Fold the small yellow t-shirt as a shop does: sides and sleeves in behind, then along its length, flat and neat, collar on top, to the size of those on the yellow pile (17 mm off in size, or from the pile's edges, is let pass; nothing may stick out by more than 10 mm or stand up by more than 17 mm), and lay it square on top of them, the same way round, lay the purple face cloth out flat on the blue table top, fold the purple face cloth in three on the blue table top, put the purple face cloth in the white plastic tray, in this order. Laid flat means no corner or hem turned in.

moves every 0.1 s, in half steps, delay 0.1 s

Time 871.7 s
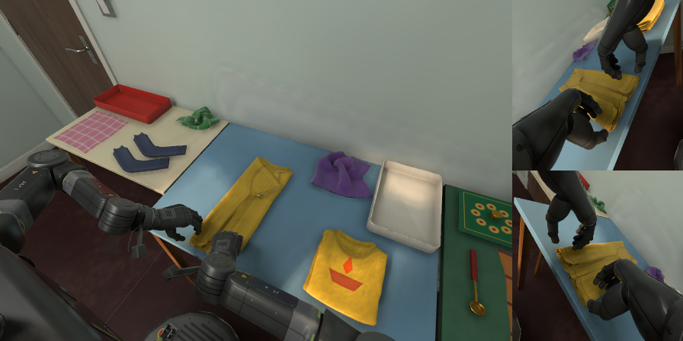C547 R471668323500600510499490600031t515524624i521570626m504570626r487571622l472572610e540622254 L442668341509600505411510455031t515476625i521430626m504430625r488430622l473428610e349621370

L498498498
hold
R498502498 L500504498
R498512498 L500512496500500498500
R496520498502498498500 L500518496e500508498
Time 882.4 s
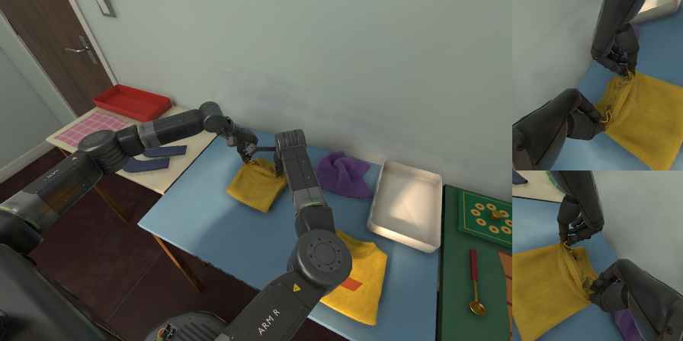C547 R515657393500600493499507600000t516537625i523551626m504552627r487547622l472549609e521608294 L487657410494600497411493455000t513463625i519449626m504449626r487453622l473451609e397608370

R521534531 L521534531
R519534530498500500500 L519534530502500502500
R517532528 L517532526
R508520517 L510520515
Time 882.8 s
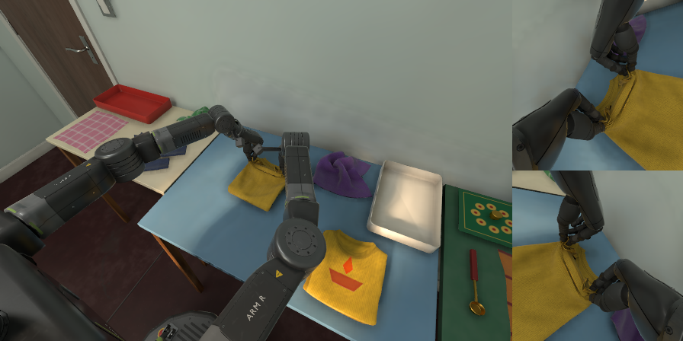C547 R520664400500600492499508600000t516537625i523551626m504552627r487547622l472549609e510610302 L492664417492600497411492455000t513463625i519449626m504449626r487453622l473451609e410610363

hold
hold
R498496496
hold
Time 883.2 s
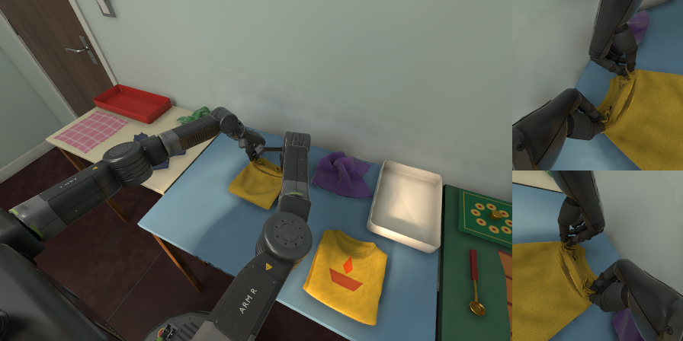C547 R520665401500600492499508600000t516537625i523551626m504552627r487547622l472549609e508611304 L492665418492600497411492455000t513463625i519449626m504449626r487453622l473451609e412610362

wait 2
L496496496
R497496494 L495494493
R497496494
L495496495498500500500
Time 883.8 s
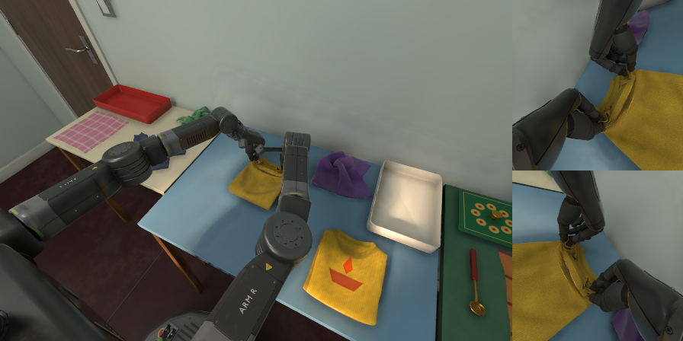C547 R520665401500600492499508600000t516537625i523551626m504552627r487547622l472549609e509611303 L492665418492600497411492455000t513463625i519449626m504449626r487453622l473451609e411610362

L496498496
hold
hold
hold
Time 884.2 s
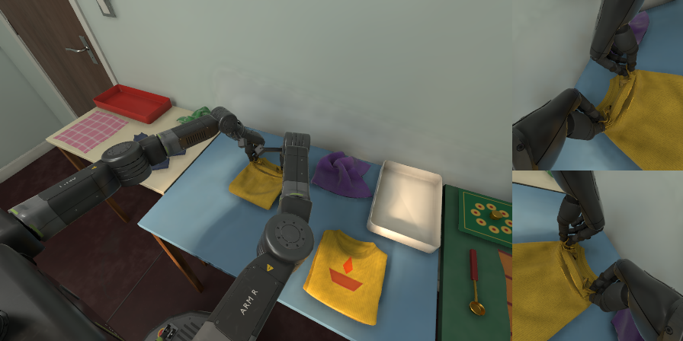C547 R520665400500600492499508600000t516537625i523551626m504552627r487547622l472549609e509611303 L492665417492600496411492455000t513463625i519449626m504449626r487453622l473451609e411610362

R496496496
R495496493 L495496493 B502500500
R493496489 L491496489 B504500500
R493498487 L489498489 B506500500
R490500485 L488500484 B508500500
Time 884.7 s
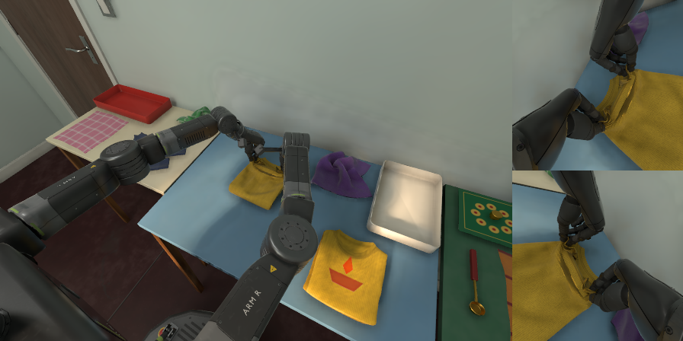C547 R520665400501600492499508600000t516537625i523551626m504552627r487547622l472549609e512611303 L492665417493600497411492455000t513463625i519449626m504449626r487453622l473451609e409611365

R488498480 L486498480 B510499500
R487498476 L486498478 B511499500
R485498474 L485498476e468496516 B512500500
R483498472 L483498472 B514500500
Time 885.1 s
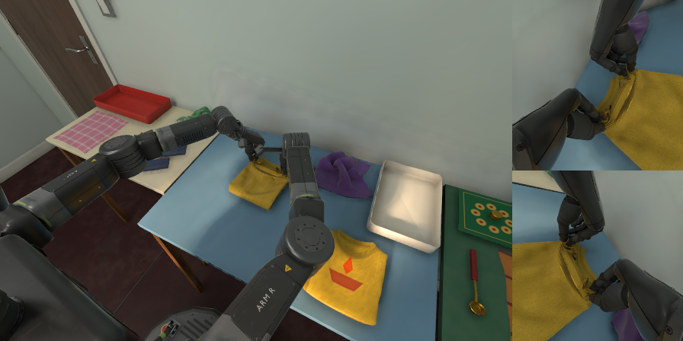C547 R520665400501600493499508600000t516537625i523551626m504552627r487547622l472549609e521612301 L492665417492600497411492455000t513463625i519449626m504449626r487453622l473451609e404611373

R481496474 L479498473 B515499500
R481496472e523494478 L481498472 B515499501
R481498470 L481498470 B516500501
R480496467 L480496467 B516500500
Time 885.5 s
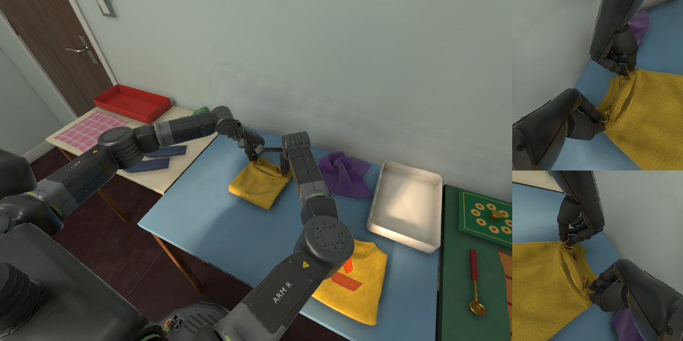C547 R520665400501600493499507600000t516537625i523551626m504552627r487547622l472549609e529611302 L492665417493600497411492455000t513463625i519449626m504449626r487453622l473451609e400611381

R480498467 L477498469 B517499500
R481498470 L479498469 B516499500
R483498470 L483498470 B516499500
R483500472 L483498472 B515500500
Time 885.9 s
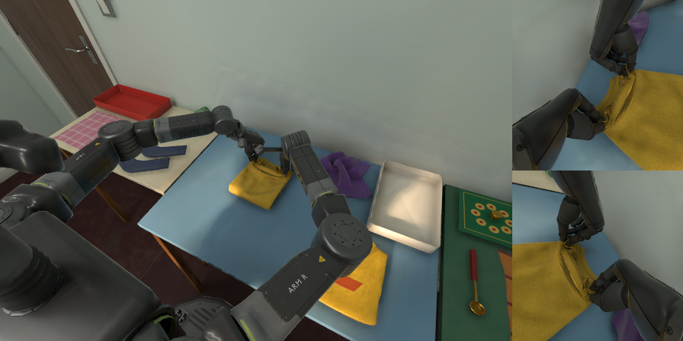C547 R520665400501600492499508600000t516537625i523551626m504552627r487547622l472549609e537612303 L492665417493600497411492455000t513463625i519449626m504449626r487453622l473451609e397611388

R481496474 L483496474 B514500500
R483496476 L483496476 B513499500
R484496478 L484498478 B511499500
R490498481 L488498480 B510500501
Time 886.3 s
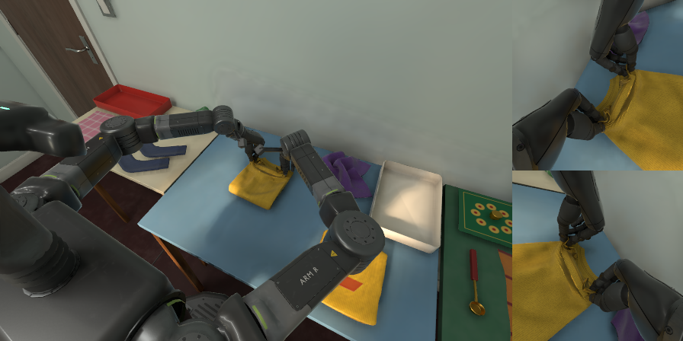C547 R520665400501600493499507600000t516537625i523551626m504552627r487547622l472549609e543612304 L492665417493600497411492455000t513463625i519449626m504449626r487453622l473451609e396611394

R492498483 L490498485 B508500500
R491498489 L491496489 B506500500
R493498491 L495498491 B504500500
hold
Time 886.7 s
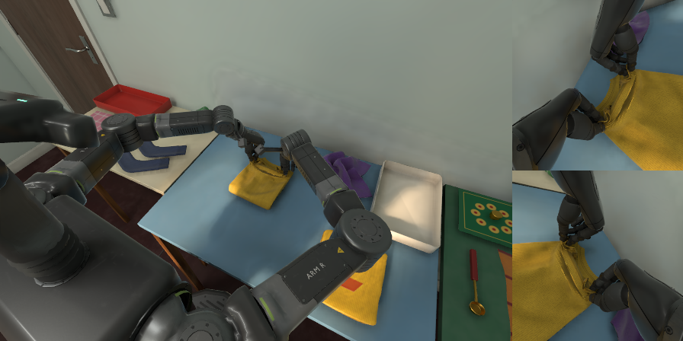C547 R520665401500600492499508600000t516537625i523551626m504552627r487547622l472549609e545612305 L492665417493600496411492455000t513463625i519449626m504449626r487453622l473451609e396611397

L496498498
hold
hold
hold
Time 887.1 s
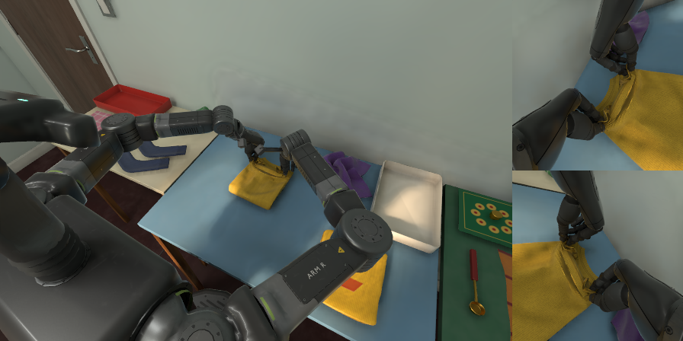C547 R520665400500600492499508600000t516537625i523551626m504552627r487547622l472549609e545612305 L491665417493600496411492455000t513463625i519449626m504449626r487453622l473451609e395611397

R500500500498500500500 L500500500
R504506504492500499500 L504504504497500506500
R505510511486500500500 L507510509494500513500
R507512513482500500500 L509512513492500517500
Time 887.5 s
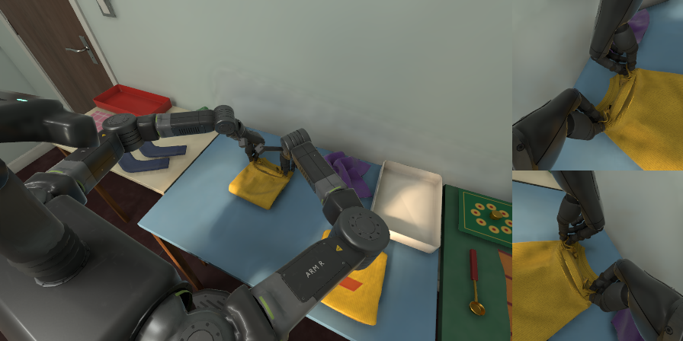C547 R520666401500599487499513599000t516537625i523551626m504552627r487547622l472549609e543612308 L492666418489599494412487455000t513463625i519449626m504449626r487453622l473451609e399611396

R507512511480500500500 L507514511492500517500
R505512509480500500500 L505512509492500517500
R503510508482500500500 L505510507492500517500
R503510506482500500500 L505508509492500517500
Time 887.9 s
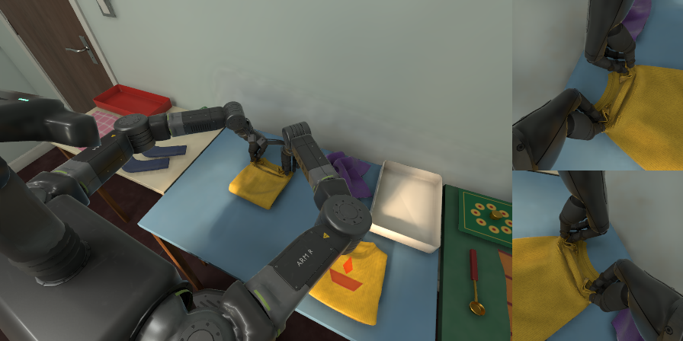C547 R522669403500596474499526596000t516537625i523551626m504552627r487547622l472549609e537612315 L493669420477596488414474456000t513463625i519449626m504449626r487453622l473451609e408611394

R504508504482498498500 L503508506492500515500
hold
R498498500496500500500 L498500500500500504500
hold
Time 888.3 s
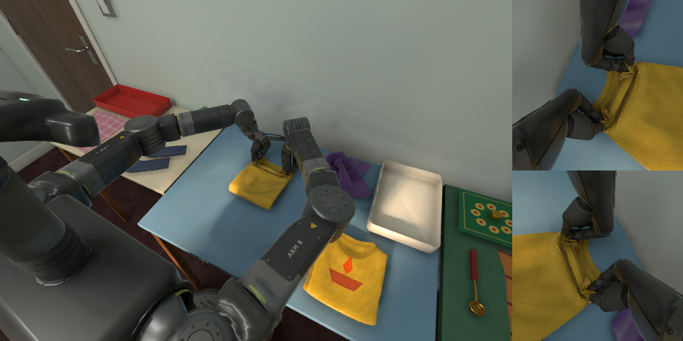C547 R522670404501594466498534594000t516537625i523551626m504552627r487547622l472549609e533611320 L493670421470594485416466457000t513463625i519449626m504449626r487453622l473451609e414611391

R498498498
hold
L500498498
hold
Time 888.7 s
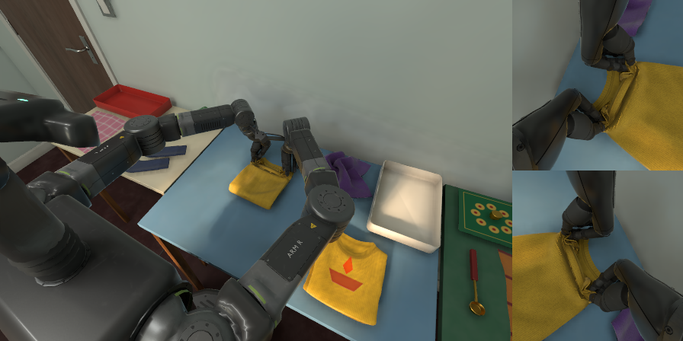C547 R522670404500594466498534594000t516537625i523551626m504552627r487547622l472549609e533611320 L493670421470594485416466457000t513463625i519449626m504449626r487453622l473451609e414611391

R500498498
hold
R500498500
hold
hold
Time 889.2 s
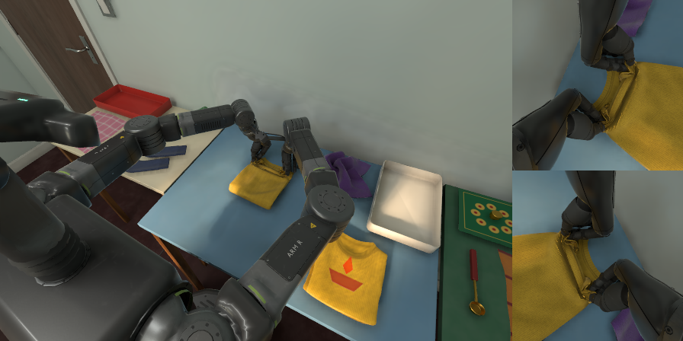C547 R522670404500594466498534594000t516537625i523551626m504552627r487547622l472549609e532611320 L494670421470594485416466457000t513463625i519449626m504449626r487453622l473451609e415611391

hold
R502498498504500500500t501521492i497489495m500493496r500501500l500502501 L498498500500502496500t504477491i501511495m500504497r500499500l499499500
R502498498508500499500t500511496i498497499m500500498r500507500l498507501 L498496502503502492500t503488496i502500500m500498499r500493501l499495500
R504496500510500499500t500499499i499510501m500508499r500510500l501509500 L500496504503500490500t502501498i502492500m500491499r500486501l500489500
R502496502512500499500t500494499i500511500m501510499r500513500l500514500 L500496504503500490500t501506499i501488500m500489500r500490500l500486500
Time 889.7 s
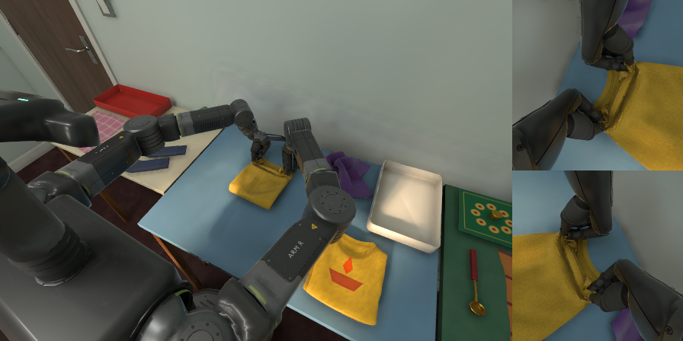C547 R523670404501595469498531595001t515537625i521553626m503553626r487551622l472553610e534612318 L494670422472595486415469457000t514462625i521449626m504448625r487449622l472448609e412611392

R502496502512500499500t500492500i500511499m501509500l501510500 L500498502505500491500t501508500i500488499m500490501r500492499l500492500
R500498500512500499500t500494500i500505499m500504500r500506500 L500498502505500491500i500492499m500496501r500495499l500494500
R502498500512500501500t500498500i500501499 L500498502505500489500i500498500r500496500
R502498500510500501500i500499500 L500498504505500489500i500501500
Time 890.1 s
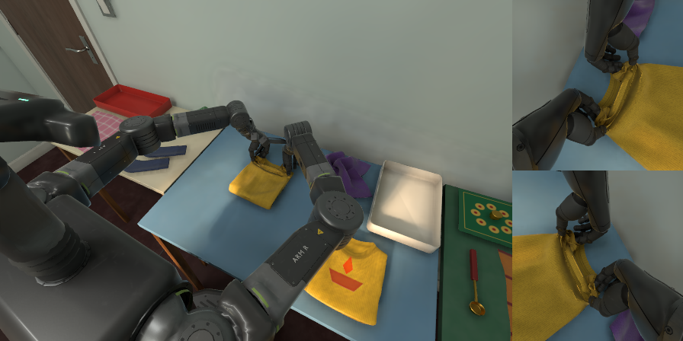C547 R523670405501597477499523597017t515531624i521564625m504563625r487562622l473564610e537613315 L494670423479597489413476457017t515469625i521436625m504437626r487438621l472436609e408612393

R502498502510500501500t500501500 L500498504505500491500
R502498502512500499500 L500498502505500491500i500501500
R504500502512500499500 L500500504505500491500t500499500
R502498502512500499500 L502500504505500489500
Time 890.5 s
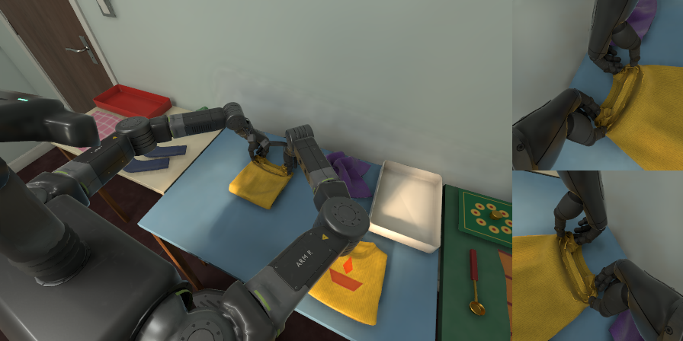C547 R524671406500599484498516599016t515531624i521563625m504563625r487563622l473565610e539614312 L495670424486599493412484456017t515469625i521437625m504438626r487437622l472435609e405614394

R504498504510500499500 L503500506505500491500
R505498507510500499500 L503498508505500491500
R509500513510500501500e500500500 L507498513505500491500e498500500
R512500516510500501500 L508500517503500490500
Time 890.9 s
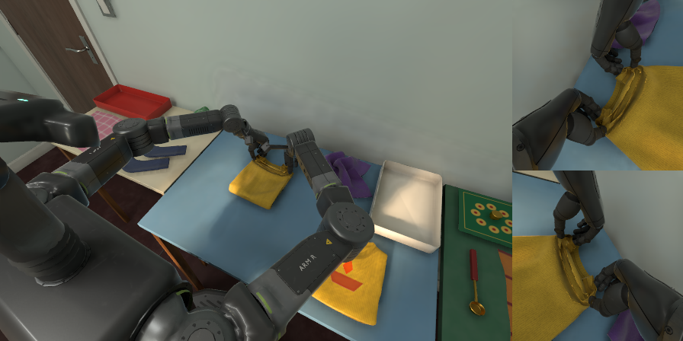C547 R525671408501600492498508600016t515531624i521563625m504563625r487563622l473565610e540615311 L496671426492600496411492455016t515469625i521437625m504438626r487437622l472435609e403615395

R514498518510500501500 L510498519503500492500
R510498517510500499500 L510498517505500493500
R509498513508500499500 L509496513505500493500
R505496509 L505496509503500494500
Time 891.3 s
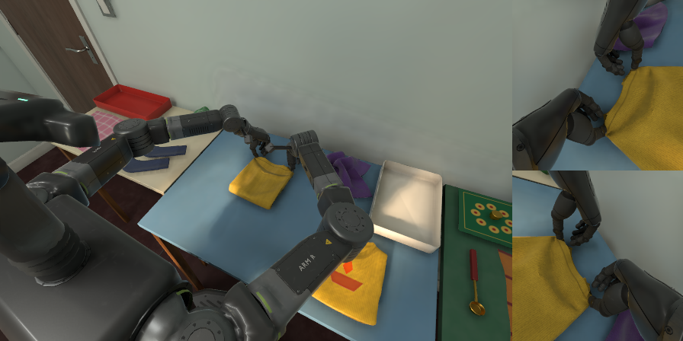C547 R528671412500600498498502600016t515531624i521563625m504563625r487563622l473565610e540616311 L498671430498600499411498455016t515468625i521438625m504438626r487437622l472435609e403615394

R503490506504500500500 L501490506
R502484504 L502486504
R500478502 L502478502
R500474500 L502474500
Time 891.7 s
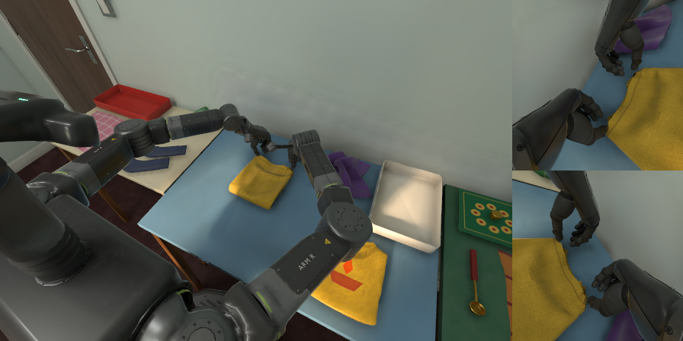C547 R529669414500600500498500600016t515531624i521563625m504563625r487563622l473565610e540615312 L499669432500600499411499455016t515468625i521438625m504438626r487437622l472435609e404615394

R500470500 L500468500
R500468500 L498470500
R500478500 L498478500
hold
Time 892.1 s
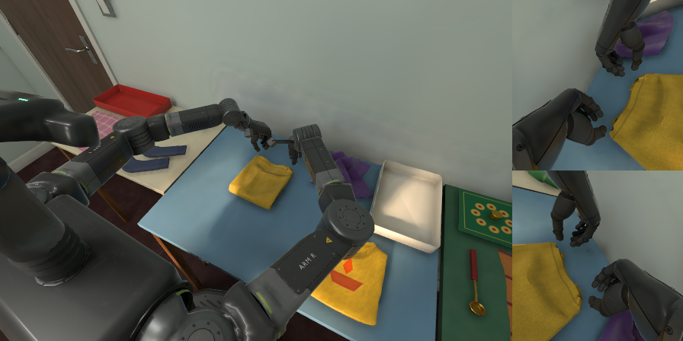C547 R529664414500600500498500600016t515531624i521563625m504563625r487563622l473565610e540613312 L499664432500600500411500455016t515468625i521438625m504438626r487437622l472435609e404612395

R498498498
hold
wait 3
R498496498 L500498498
L500498500
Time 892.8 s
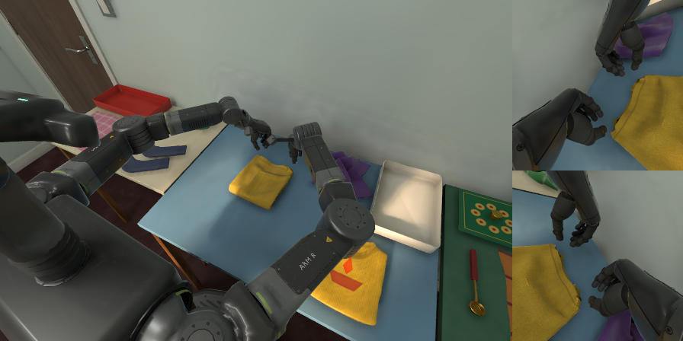C547 R529664414500600500498500600016t515531624i521563625m504563625r487563622l473565610e540613312 L499664432500600499411499455016t515468625i521438625m504438626r487437622l472435609e404612395

hold
hold
hold
R489490495500490500500t500494500i500506500m500506500r500506500l500506500 L487492505500504500500
R481484490500480500500t500488500i500511500m500511500r500511500l500510500 L477486511500508500500
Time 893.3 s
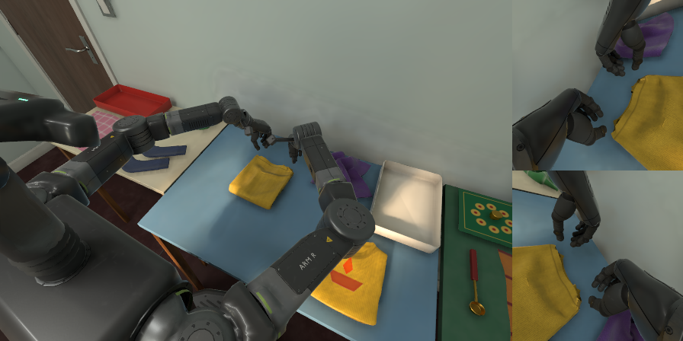C547 R529663414500600500498500600016t515531624i521563625m504563625r487563622l473565610e540613312 L499664432500600499410499455016t515468625i521438625m504438626r487437622l472435609e404612395

R475482487500474500500t500484500i500516500m500516500r500514500l500513500 L468482516502510498500
R475484487500474500500t500482500i500517500m500517500r500517500l500518500 L466482514500510498500
R475486489500474500500t500482500i500517500m500518500r500518500l501515499 L464486514500508500500
R475486489500474500500t500482500i500517500m500517500r500518500l500517496 L466486514500508500500
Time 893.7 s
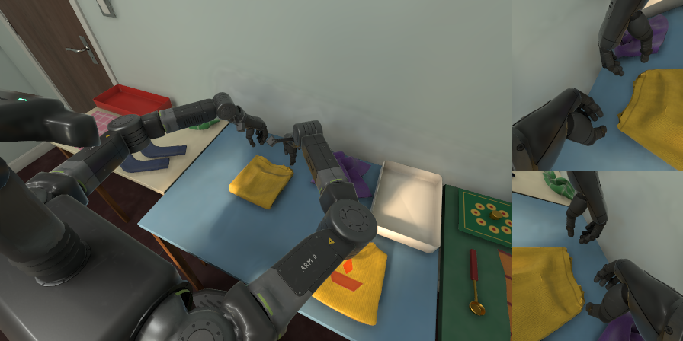C547 R524660412500600500481500598054t515513624i521582626m504582625r487581622l472584610e541613311 L493661436500600500408500461016t515468625i521438625m504438626r487437622l472435609e398612396

R475488487498474500500t500482500i500517500m500517500r500515499l500514495 L466484514500510500500
R477490487500474500500t500484499i500515499m500516500r501513500l499512495 L464484514500510500500e477492505
R477492487500474500500t500490498i500509498l499508496 L460484515500510500500e475490505
R476492485500474500500r500507500 L460484513500510500500
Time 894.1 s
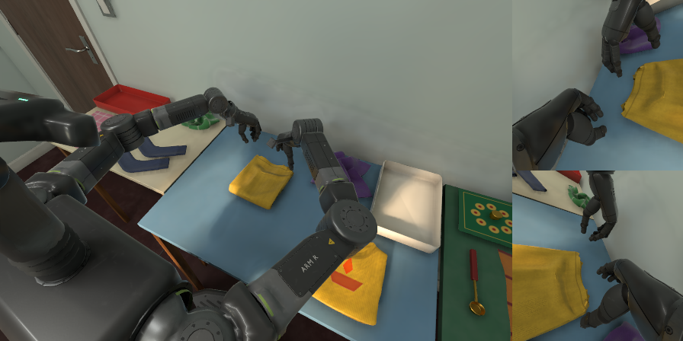C547 R520659410500600500463500593096t515491624i521603625m504603626r488601622l472600604e541613311 L487658439500600500405500467016t515468625i521438625m504438626r487437622l472435609e393611397

R475490487500474500500r500505500 L460484513500510500500
R475494487500474500500t500499500 L460484513500508500500
R477496487500476502500r500501500 L460484515500508500500
R477496487500476502500e495496507 L460484515500510500500
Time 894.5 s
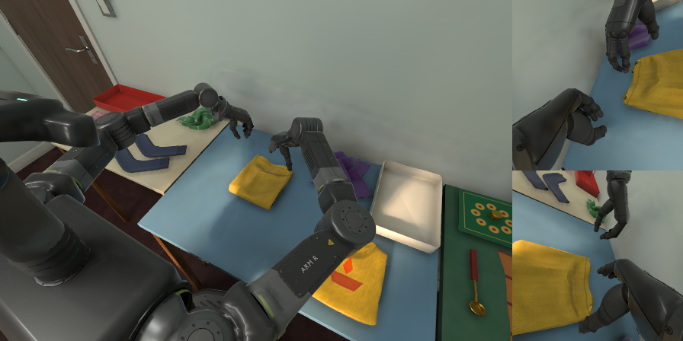C547 R515658408501600500447500585096t515487623i521602625m504606626r488607622l471604602e540614312 L479655442500600500404500473016t515468625i521438625m504438626r487437622l472435609e387610398

R477498487500474500500e493498509 L458484515500510500500
R477498487500474500500 L456484513500510500500
R476502485500474500500 L454484513500510500500
R478502485500476500500 L454486513500510500500
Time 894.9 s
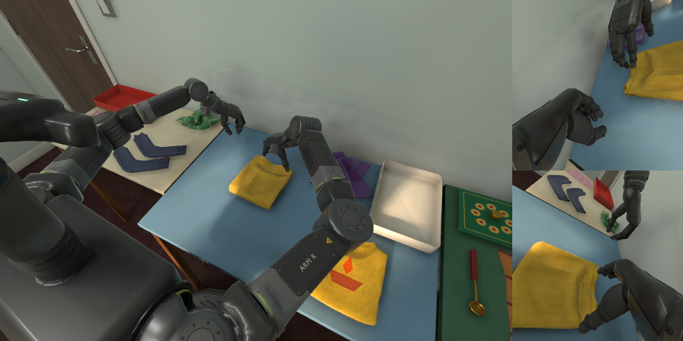C547 R510658406500600500433500574096t515488623i521602625m504606626r488607622l471604602e539614313 L470653445501600500402501480016t515468625i521438625m504438626r487437622l472435609e382610398

R478504485500476500500 L452484513500510500500
R478504485500474500500 L450484512500510500500
R478508485500474500500 L448484510500510500500
R478508485500474500500 L446486512500508500500
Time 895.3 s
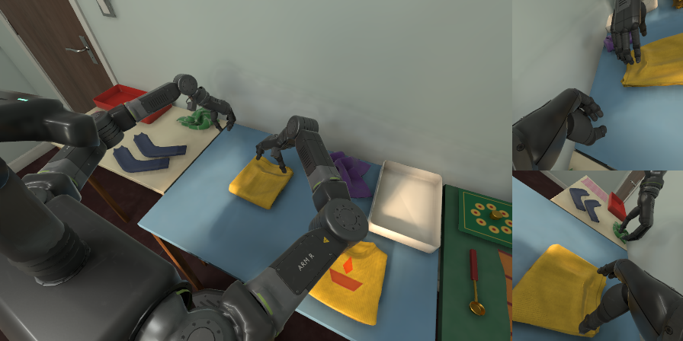C547 R506659403500600500421500561096t515488623i521602625m504606626r488607622l471604602e537616314 L460650448501600500401501487016t515468625i521438625m504438626r487437622l472435609e376610398

R480510486500476500500 L446486510500508500500
R478510485500476500500 L446486510500510502500e476488497
R478514485500476500500 L445484510500510502500
R480514486500476500500 L448484510500510500500
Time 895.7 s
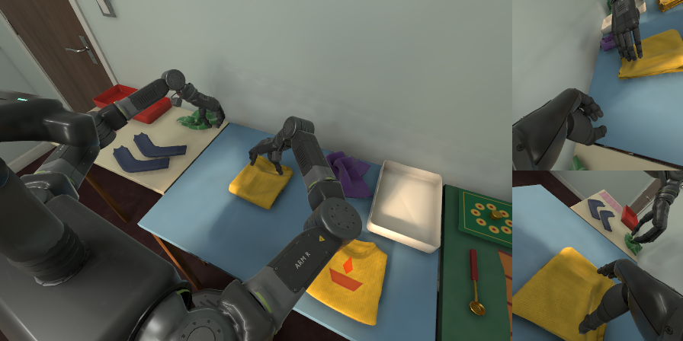C547 R501662401500600500411500546096t515488623i521602625m504606626r488607622l471604602e535618316 L449648451500600500400500494016t515468625i521438625m504438626r487437622l472435609e371608397

R487508488500484500500 L465490504
hold
hold
hold
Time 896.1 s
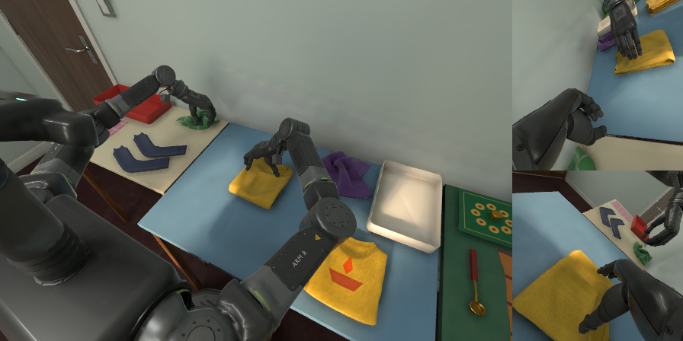C547 R499663399500600500407500538096t515488623i521602625m504606626r488607622l471604602e534619317 L443647452501600500400501497016t515468625i521438625m504438626r487437622l472435609e369608397

hold
hold
R502498496 L502496498
hold
hold
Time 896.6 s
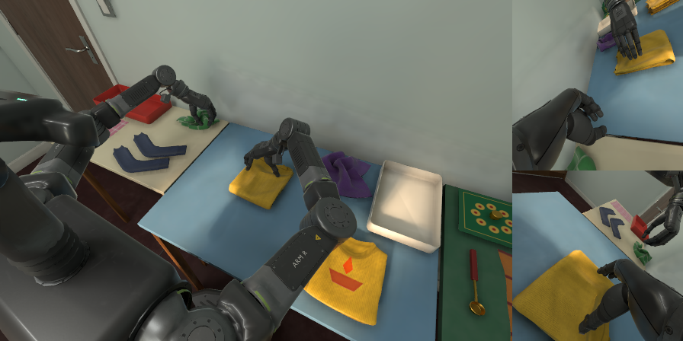C547 R499663399500600500408500538096t515488623i521602625m504606626r488607622l471604602e534619317 L444646452501600500400501497016t515468625i521438625m504438626r487437622l472435609e369608397

hold
R500500498
R500508498
R500516498
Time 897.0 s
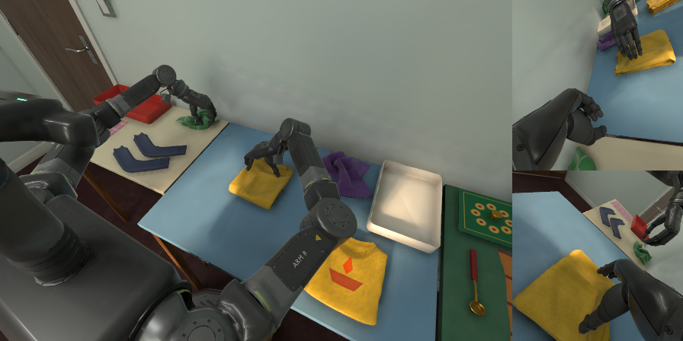C547 R499664399500600500408500538096t515488623i521602625m504606626r488607622l471604602e534619317 L444646452501600500400501497016t515468625i521438625m504438626r487437622l472435609e369608397

R500522496
R500522498500500500500
R500522498
R500520498
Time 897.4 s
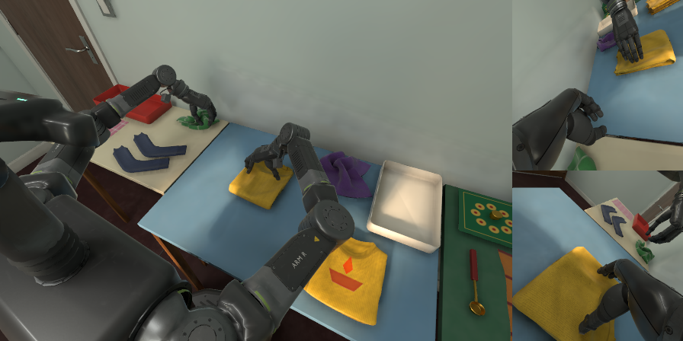C547 R499669399500600500408500538096t515488623i521602625m504606626r488607622l471604602e533621317 L444646452501600500400501497016t515468625i521438625m504438626r487437622l472435609e369608397

R500518496
R500514496
R500510496
R500506498
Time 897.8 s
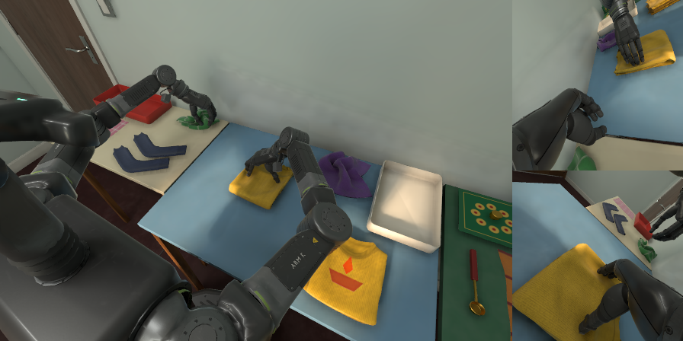C547 R499672399500600500408500538096t515488623i521602625m504606626r488607622l471604602e532623317 L444646452501600500400501497016t515468625i521438625m504438626r487437622l472435609e369608397

R500502498
R500502498
R500502496
R500502496
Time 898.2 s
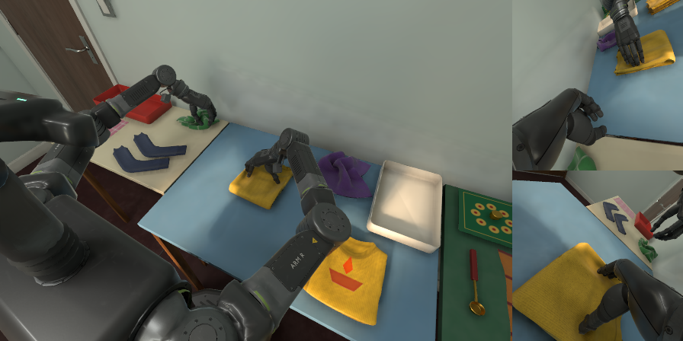C547 R499673399500600500408500538096t515488623i521602625m504606626r488607622l471604602e532624317 L444646452501600500400501497016t515468625i521438625m504438626r487437622l472435609e369608397

R500502496i500505498
hold
Ri500506498m501500500
R500500498i500506498
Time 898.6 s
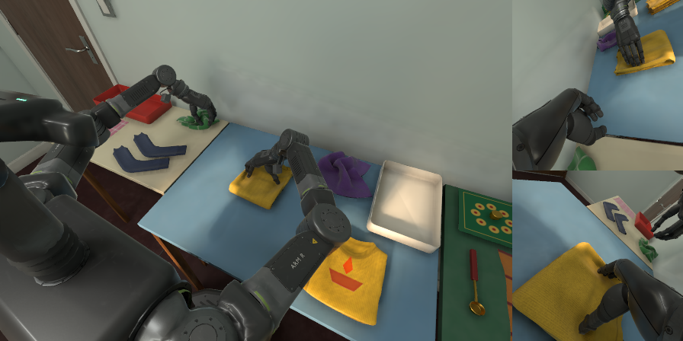C547 R499673399500600500408500538096t515487623i521604625m504607625r488607622l471604602e532624316 L444646452501600500400501497016t515468625i521438625m504438626r487437622l472435609e369608397

R500502498i500506498
hold
hold
Rt500501500i500499500
hold
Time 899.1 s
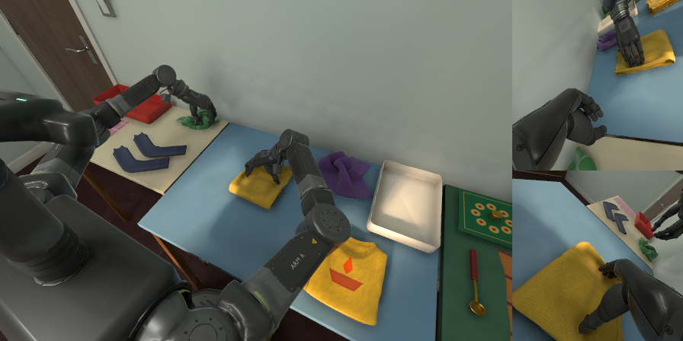C547 R499674399500600500408500538096t515487623i521609623m504607625r488607622l471604602e532624317 L444646452501600500400501497016t515468625i521438625m504438626r487437622l472435609e369608397

hold
Ri500501500m500499500
hold
Ri500502499
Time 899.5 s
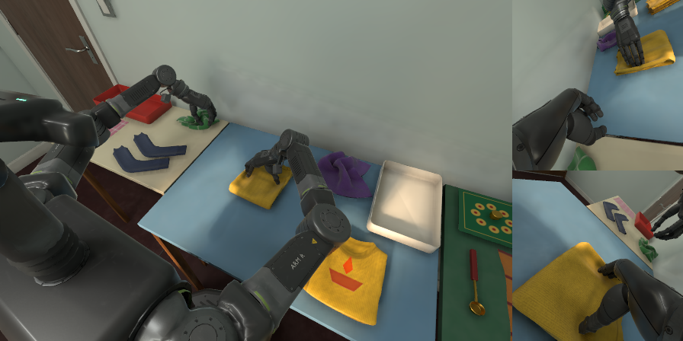C547 R499674399500600500408500538096t515488623i521606624m504606625r488607622l471604602e532624317 L444646452501600500400501497016t515468625i521438625m504438626r487437622l472435609e369608397

hold
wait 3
Rt500501500
Rt500502500i501499501
hold
